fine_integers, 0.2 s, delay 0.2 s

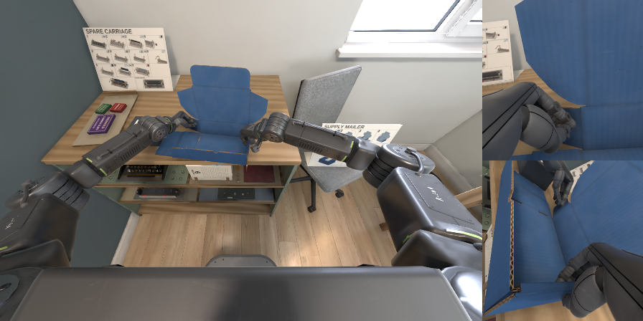R 555 -22 848, 11 4 -99, 73 68 11, 0, tips -2 33 100, 16 39 100, 4 49 103, -9 59 102, -19 69 91. L 666 211 854, 29 -55 -78, -96 -20 -21, 0, tips 12 -37 100, 20 -39 105, 4 -39 104, -11 -42 102, -23 -44 92. Base. Head 0 54. Camera 119 1 1341, 58 0 -81, 0 -100 0
55502,-2188,84818,12219,28007,1275,0,-248,3254,9950,1625,3910,9962,372,4909,10281,-904,5916,10187,-1869,6872,9054,66633,21110,85403,20797,-18085,8994,0,1151,-3680,9950,1962,-3919,10460,354,-3885,10412,-1079,-4238,10236,-2323,-4392,9152,0,0,0,-13,9505

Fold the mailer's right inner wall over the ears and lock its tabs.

55749,-2609,83576,8977,27599,580,0,1614,6265,8402,1639,3645,9829,373,4397,10092,-995,5368,10115,-2333,6334,9168,65374,21685,85614,20776,-18118,8960,0,736,-3631,9989,2035,-4278,10544,309,-4072,10541,-1084,-4253,10243,-2323,-4439,9151,1,5,1,-12,9487
